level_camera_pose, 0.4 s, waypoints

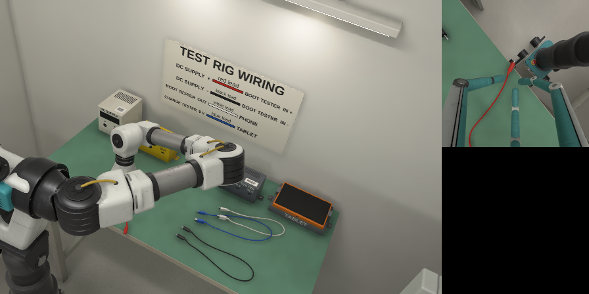R -162 1172 875, -2 97 -26, -100 0 7, 26, tips 0 -31 199, 12 6 200, -11 6 200. Base. Camera 1233, 11 68 73, 99 -16 0
R459793469498597474400500507026t500500500i500500500m500500500 B500500500

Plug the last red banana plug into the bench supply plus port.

R459793469499597474400500507017t500501500i494497500m506497500
